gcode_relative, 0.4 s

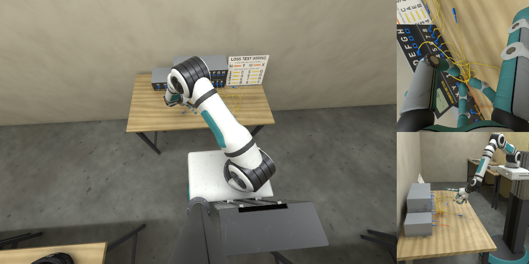R 659 194 133, 55 -46 -69, 23 88 -41, 26, tips 0 -22 132, 112 -37 130, 12 17 132, -12 17 132, -113 -36 129. Base. Camera 3 185 950, 41 -3 -91, -8 -100 0

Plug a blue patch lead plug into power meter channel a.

G91 G1 X-4.9 Y10.4 Z-15.8 A12.9 B0.5 C-23.0 S18.3
M100 (thumb) 0.0 1.6 0.0
M100 (index) -0.5 0.1 0.5
M100 (middle) -0.8 -1.6 0.1
M100 (ring) 0.8 -1.6 0.1
M100 (little) 1.9 0.9 1.6
